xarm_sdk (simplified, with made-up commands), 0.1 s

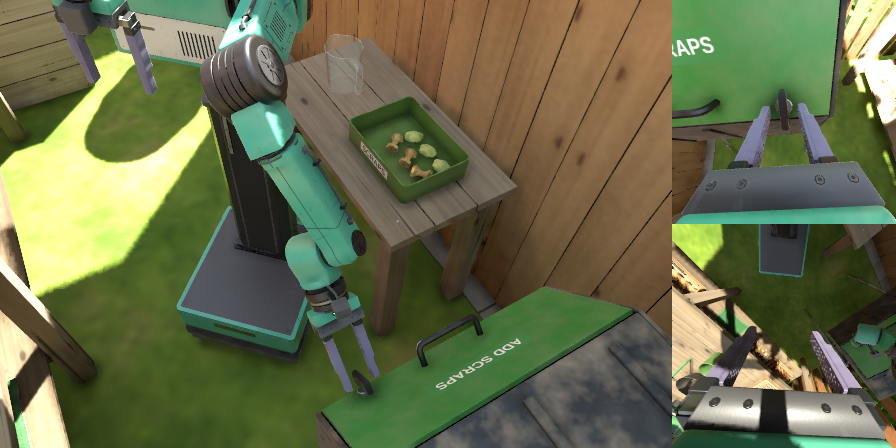R 328 41 1262, 0 0 -100, 0 100 0, 80. L 514 457 879, 50 50 -71, 71 -71 0, 40. Camera 849 510 1756, -58 -16 -80, -27 96 0
right.set_servo_cartesian([328.2, 40.5, 1261.8, -180.0, -0.1, -180.0])
right.set_gripper_position(850)
left.set_servo_cartesian([513.8, 456.7, 878.8, -179.6, -45.1, 44.8])
left.set_gripper_position(425)

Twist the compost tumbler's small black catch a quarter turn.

right.set_servo_cartesian([328.3, 40.3, 1261.8, -180.0, 0.0, -180.0])
left.set_servo_cartesian([513.9, 457.1, 878.8, -179.6, -45.1, 44.8])
left.set_gripper_position(21)
